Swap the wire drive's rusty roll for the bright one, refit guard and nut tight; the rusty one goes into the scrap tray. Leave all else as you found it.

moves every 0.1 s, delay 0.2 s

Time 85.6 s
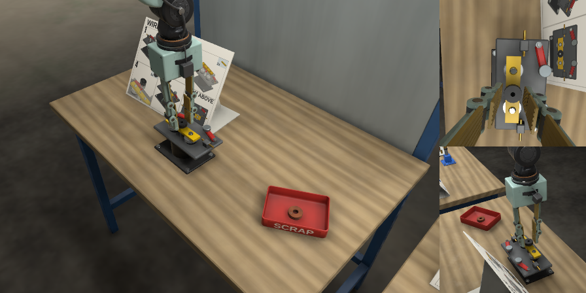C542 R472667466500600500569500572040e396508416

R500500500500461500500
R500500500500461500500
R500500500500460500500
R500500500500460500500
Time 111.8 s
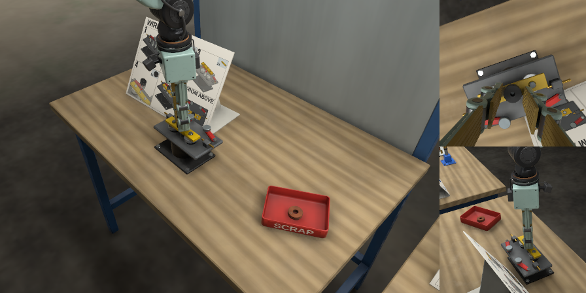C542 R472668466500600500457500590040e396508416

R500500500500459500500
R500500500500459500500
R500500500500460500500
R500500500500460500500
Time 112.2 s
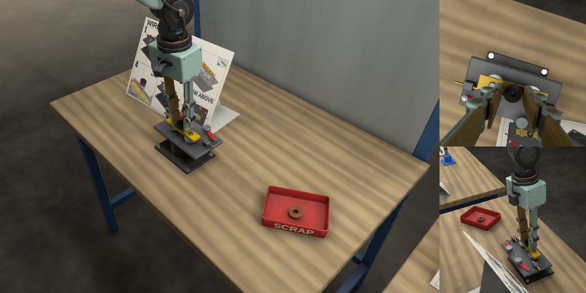C542 R472668466500600500409500541040e396508416

R500500500500460500500
R500500500500460500500
R500500500500459500500
R500500500500459500500
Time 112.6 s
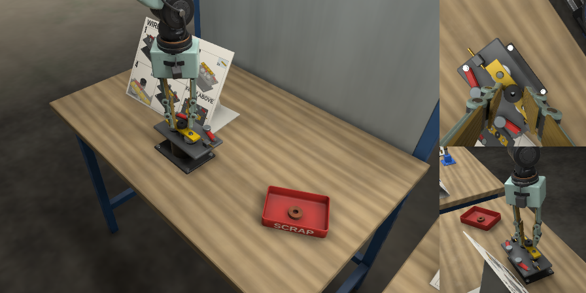C542 R472668466500600500401500488040e396508416

R500500500500460500500
R500500500500466500500
R500500500500482500500
hold
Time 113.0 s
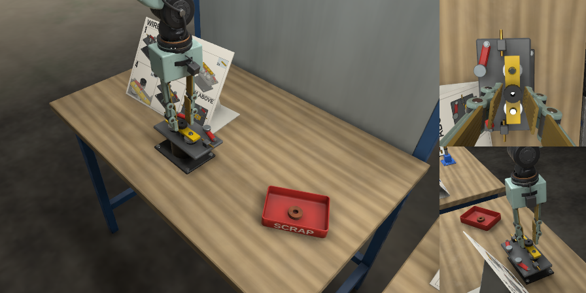C542 R472668466500600500425500434040e396508416

hold
R500500500500501500460
hold
hold
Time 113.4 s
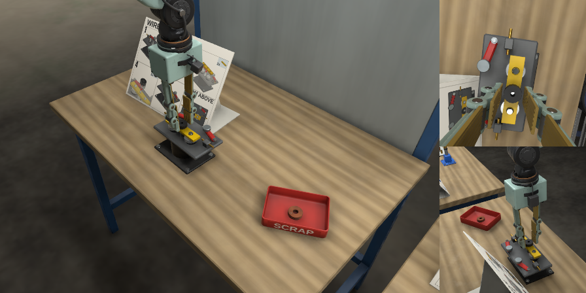C542 R472668466500600500427500431037e396508416

hold
hold
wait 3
R500500500500517500500
R500500500500534500500
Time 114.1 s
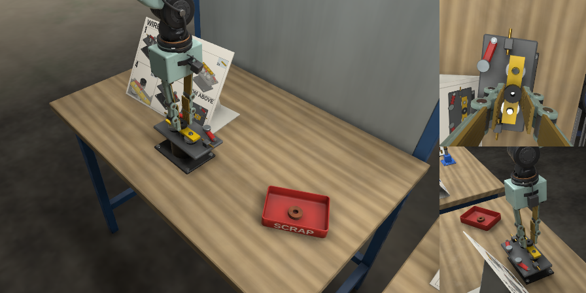C542 R472668466500600500427500431031e396508416

R500500500500539500500
R500500500500539500500
R500500500500540500500
R500500500500540500500
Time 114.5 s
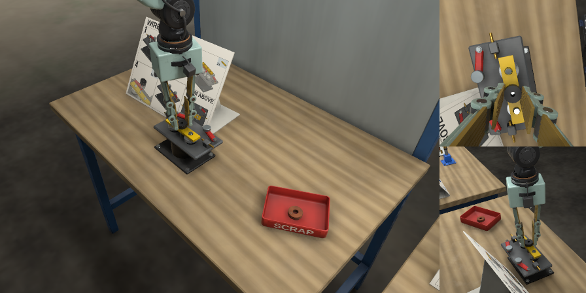C542 R472668466499600500402499480031e396508416

R500500500500540500500
R500500500500539500500
R500500500500539500500
R500500500500540500500
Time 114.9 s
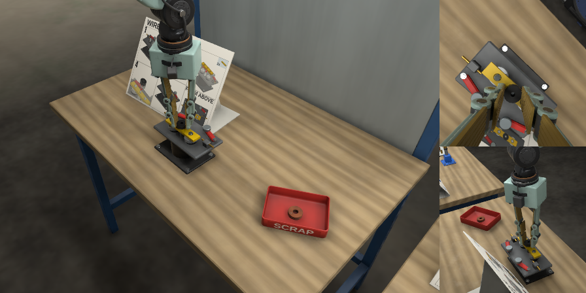C542 R472668466500600500409499541031e396508416

R500500500500540500500
R500500500500539500500
R500500500500539500500
R500500500499540500500
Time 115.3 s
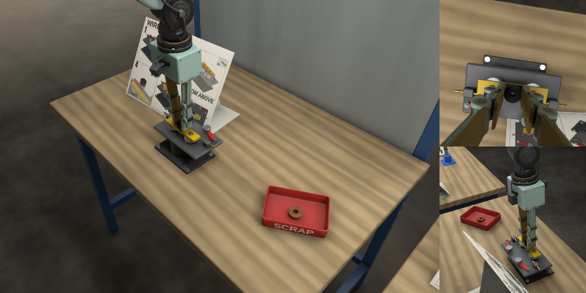C542 R472668466500600501443499582031e396508416

R500500500499540500500
R500500500500539500500
R500500500500539500500
R500500500500539500500
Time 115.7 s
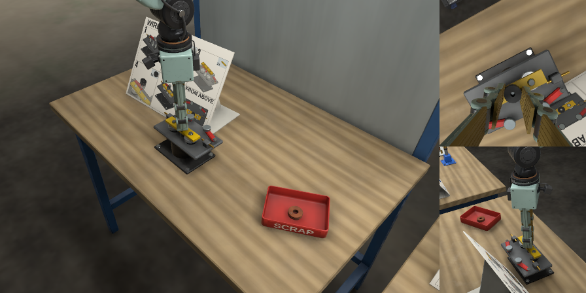C542 R472668466500600500508500600031e396508416

R500500500500540500500
R500500500500539500500
R500500500500533500500
R500500500500527501500
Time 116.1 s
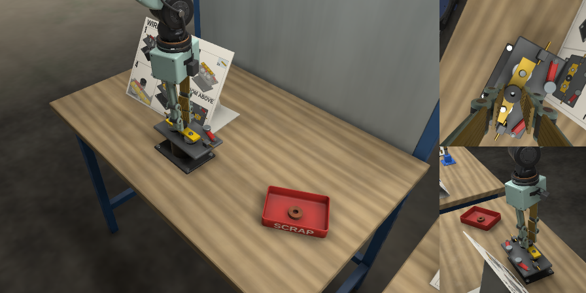C542 R472668466500600500558500582031e396508416

R500500500500524501500
R500500500500524500500
R500500500499524500500
R500500500499524500500
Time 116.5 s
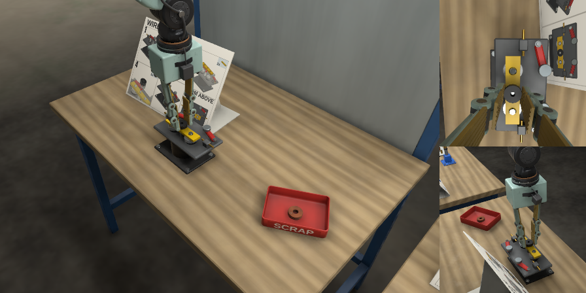C542 R472668466500600501586500552031e396508416

R500500500500524500500
R500500500501522500500
R500500500500514500500
hold
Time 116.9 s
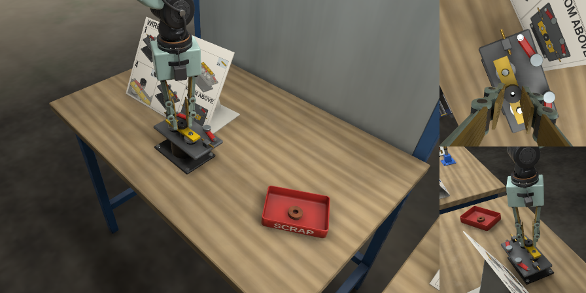C542 R472668466500600500598500518029e396508416

hold
hold
R500499500500512500500
R500499500500523500500
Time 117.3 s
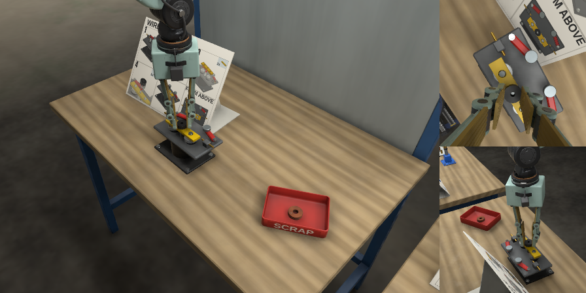C542 R472668466500600500599500510029e396508416

R500499500500528500500
R500499500500526500500
R500500500500517500500
hold
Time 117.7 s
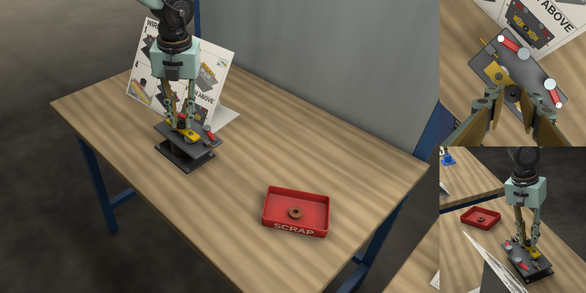C542 R472668466500600500598500480029e396508416

hold
R500500500500502500517
hold
hold
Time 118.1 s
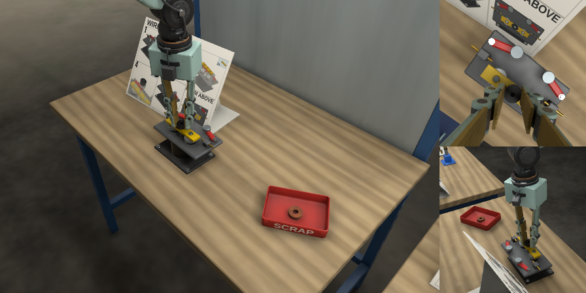C542 R472668466500600500596500472029e396508416

hold
R500498500501501500500
R500488499502504499500
R499476498503509499540
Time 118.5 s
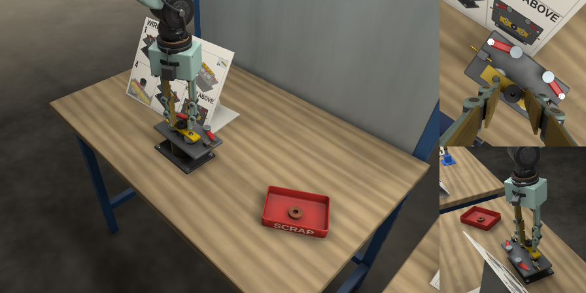C542 R472668466500600500595500470047e396508416

R496470493508521498540
R495472488514533497540
R492473483518538498540
R491476482519538500540
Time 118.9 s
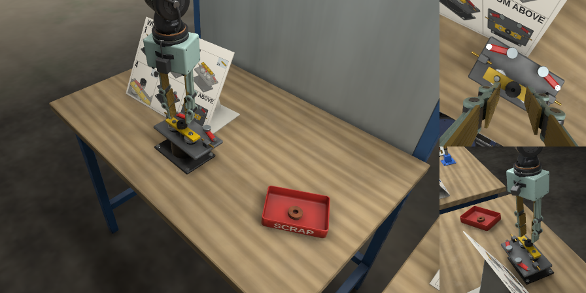C542 R471658464504600508586501448056e389497407

R492481482518535503533
R492484483517531504500
R493487484516526505500
R493489485514522505500
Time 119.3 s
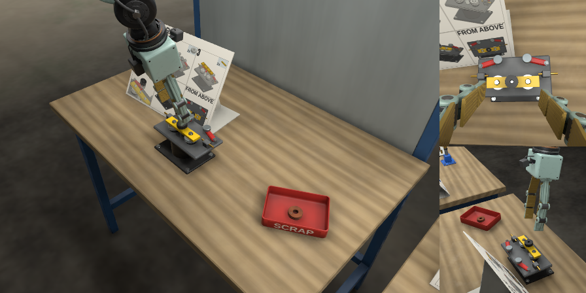C542 R467648456516593532540523412110e379485392

R494490485513520506500
R493492486512518506500
R494495486511515505500
R494499489509512505500
